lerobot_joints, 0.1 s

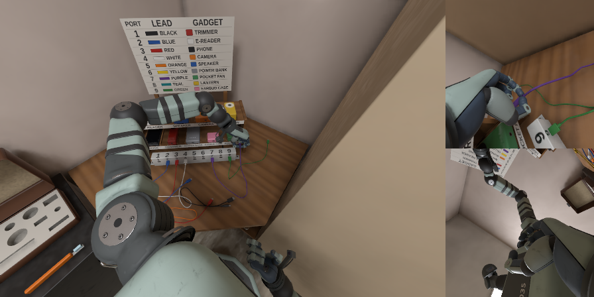R joints -5 29 129 111 23 -65 29, 230 8 1011, 13 1 99, -20 98 1, 14, tips 15 21 91, 14 58 92, 6 36 62, -9 34 55. L joints 102 67 77 99 50 -13 -97, 507 282 945, -3 -3 -100, -70 71 0, 0, tips 15 -31 90, 16 -45 91, 6 -38 53, -8 -36 47. Torso joints 737. Base. Head 40 49. Camera 112 51 1467, 50 42 -76, 64 -77 0
{"right_j1.pos": -5.4, "right_j2.pos": 28.6, "right_j3.pos": 129.1, "right_j4.pos": 110.6, "right_j5.pos": 22.6, "right_j6.pos": -64.6, "right_j7.pos": 28.8, "right_grip.pos": 17, "right_thumb_x.pos": 14.9, "right_thumb_y.pos": 20.9, "right_thumb_z.pos": 91.0, "right_index_x.pos": 14.3, "right_index_y.pos": 57.9, "right_index_z.pos": 91.7, "right_middle_x.pos": 5.6, "right_middle_y.pos": 36.4, "right_middle_z.pos": 62.2, "right_ring_x.pos": -8.7, "right_ring_y.pos": 34.0, "right_ring_z.pos": 54.9, "left_j1.pos": 101.6, "left_j2.pos": 67.4, "left_j3.pos": 76.6, "left_j4.pos": 99.5, "left_j5.pos": 50.0, "left_j6.pos": -13.1, "left_j7.pos": -97.2, "left_grip.pos": 0, "left_thumb_x.pos": 14.8, "left_thumb_y.pos": -31.4, "left_thumb_z.pos": 89.8, "left_index_x.pos": 16.4, "left_index_y.pos": -44.6, "left_index_z.pos": 91.4, "left_middle_x.pos": 5.6, "left_middle_y.pos": -37.5, "left_middle_z.pos": 53.2, "left_ring_x.pos": -8.3, "left_ring_y.pos": -35.9, "left_ring_z.pos": 46.8, "t1.pos": 737.5, "forward.pos": 0.0, "left.pos": 0.0, "turn_left.pos": 0.0, "pan.pos": 40.1, "tilt.pos": 49.4}

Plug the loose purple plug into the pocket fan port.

{"right_j1.pos": -5.4, "right_j2.pos": 28.5, "right_j3.pos": 129.1, "right_j4.pos": 110.6, "right_j5.pos": 22.6, "right_j6.pos": -64.6, "right_j7.pos": 28.7, "right_grip.pos": 17, "right_thumb_x.pos": 15.4, "right_thumb_y.pos": 20.2, "right_thumb_z.pos": 91.0, "right_index_x.pos": 14.1, "right_index_y.pos": 57.3, "right_index_z.pos": 91.7, "right_middle_x.pos": 5.6, "right_middle_y.pos": 36.9, "right_middle_z.pos": 61.8, "right_ring_x.pos": -8.7, "right_ring_y.pos": 34.0, "right_ring_z.pos": 54.4, "left_j1.pos": 100.9, "left_j2.pos": 67.9, "left_j3.pos": 75.9, "left_j4.pos": 99.3, "left_j5.pos": 49.1, "left_j6.pos": -10.8, "left_j7.pos": -96.6, "left_grip.pos": 0, "left_thumb_x.pos": 15.8, "left_thumb_y.pos": -37.8, "left_thumb_z.pos": 86.8, "left_index_x.pos": 16.9, "left_index_y.pos": -39.1, "left_index_z.pos": 87.8, "left_middle_x.pos": 5.6, "left_middle_y.pos": -37.6, "left_middle_z.pos": 53.5, "left_ring_x.pos": -8.2, "left_ring_y.pos": -35.9, "left_ring_z.pos": 46.7, "t1.pos": 737.4, "forward.pos": 0.2, "left.pos": 0.2, "turn_left.pos": 0.0, "pan.pos": 40.0, "tilt.pos": 49.4}
